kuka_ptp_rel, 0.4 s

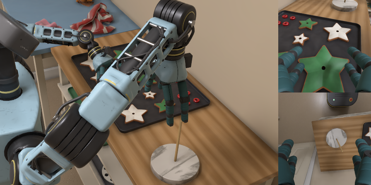R joints -17 145 50 75 140 -115 -60, 398 -257 370, 0 0 -100, 0 100 0, 112, tips 19 -66 131, 19 66 131, -19 66 131, -19 -66 131. L joints 113 94 -120 114 -42 49 -158, 452 257 61, 35 -77 -53, -91 -41 0, 83, tips 19 50 131, 19 -49 131, -19 -49 131, -19 49 131. Torso joints 552. Base. Camera 73 -852 912, 31 73 -61, 93 -37 4

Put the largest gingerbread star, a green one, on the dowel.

L: PTP_REL {A1 -0.62, A2 0.33, A3 -0.46, A4 -0.98, A5 0.78, A6 0.34, A7 -2.04}
L: GRIP(86.0)
L: SET_thumb({thumb_x 0.0, thumb_y 1.4, thumb_z 0.0})
L: SET_index({index_x 0.0, index_y -1.4, index_z -0.1})
L: SET_middle({middle_x 0.0, middle_y -1.4, middle_z -0.1})
L: SET_ring({ring_x 0.0, ring_y 1.4, ring_z -0.1})
